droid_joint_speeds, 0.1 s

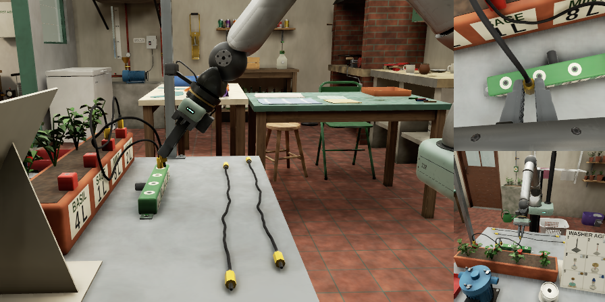R joints 8 38 5 104 14 2 -12, 685 -34 110, 59 1 -81, -10 -99 -9, 12. Torso joints 496. Base. Camera 579 821 316, -2 -97 -24, -100 3 -1

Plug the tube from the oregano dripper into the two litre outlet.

[0.57, 0.33, 0.58, 0.09, -0.58, -0.89, -0.28, 1.00, 0.000, 0.000, 0.000, 0.00]
